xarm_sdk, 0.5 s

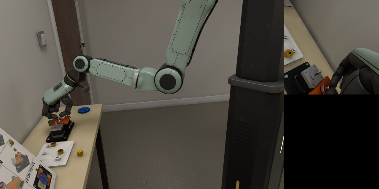R 556 357 907, 25 -3 -97, 35 93 7, 0, tips 22 43 128, 25 69 131, 8 53 89, -13 48 79. Base. Camera -307 644 1313, 69 -62 -36, -68 -73 -6
arm.set_servo_cartesian([555.6, 357.1, 907.0, 176.1, 14.1, 158.4])
arm.set_gripper_position(0)
arm.move_thumb(22.4, 42.8, 128.4)
arm.move_index(24.6, 68.9, 130.7)
arm.move_middle(7.8, 52.8, 89.2)
arm.move_ring(-13.2, 48.4, 79.3)
base.move(0.0, 0.0, 0.0)

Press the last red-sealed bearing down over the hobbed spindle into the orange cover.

arm.set_servo_cartesian([555.1, 356.3, 898.7, 176.1, 14.1, 158.4])
arm.move_thumb(22.4, 42.2, 128.0)
arm.move_index(24.6, 69.9, 131.1)
arm.move_middle(7.3, 52.9, 89.4)
arm.move_ring(-13.2, 48.1, 79.1)
